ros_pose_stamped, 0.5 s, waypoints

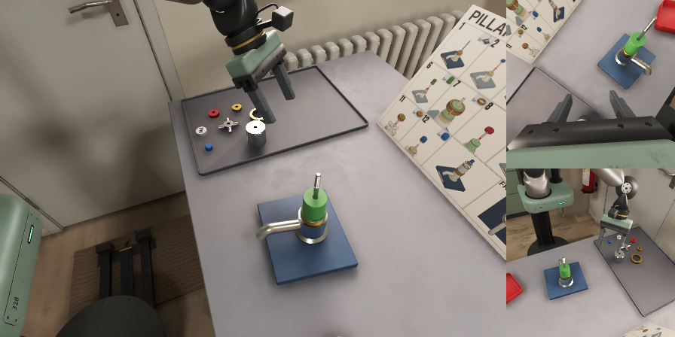R 685 132 182, 29 -33 -90, -77 -64 -1, 70. Base. Camera 527 -292 530, 13 63 -76, 95 -31 -9
pose: {position: {x: 0.6846, y: 0.1319, z: 0.1818}, orientation: {x: 0.883, y: -0.413, z: 0.205, w: 0.091}}
gripper: {position: 0.0702}
base: {forward: 0.0000, left: 0.0000, turn_left: 0.000}

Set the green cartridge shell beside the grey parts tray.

pose: {position: {x: 0.6755, y: -0.0374, z: 0.2386}, orientation: {x: 0.882, y: -0.415, z: 0.204, w: 0.096}}
gripper: {position: 0.0552}
base: {forward: 0.0000, left: 0.0001, turn_left: 0.000}
